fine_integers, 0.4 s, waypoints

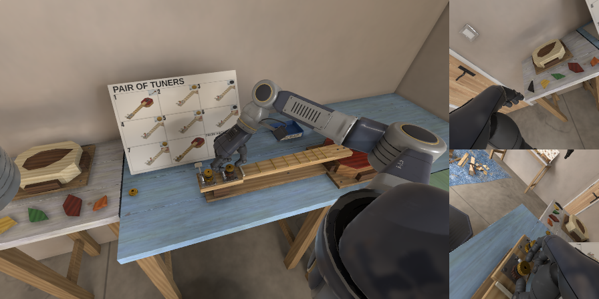R 451 -279 898, 0 -1 -100, 11 99 -1, 18, tips 17 24 106, 17 71 107, 6 44 67, -10 43 59, -22 40 54. L 424 388 1068, 0 0 -100, -100 0 0, 96, tips 15 12 123, 21 -106 124, 4 -106 125, -13 -107 122, -28 -104 102. Base. Camera 104 -45 1371, 62 -38 -69, -53 -85 0
45123,-27891,89829,1683,31370,-80,1847,1726,2387,10642,1684,7051,10728,638,4416,6663,-1006,4256,5889,-2198,4046,5355,42376,38804,106782,22211,-22215,-44,9600,1508,1204,12307,2108,-10568,12423,401,-10622,12530,-1252,-10688,12155,-2813,-10439,10221,0,0,0

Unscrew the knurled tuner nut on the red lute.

45118,-27970,89998,13381,28350,14,1802,1740,2420,10648,1682,6971,10727,637,4367,7365,-1006,3945,6374,-2110,3926,5898,42362,38825,106780,22209,-22207,-25,9600,1508,1204,12307,2108,-10568,12423,401,-10622,12529,-1252,-10688,12155,-2813,-10439,10221,6,5,1
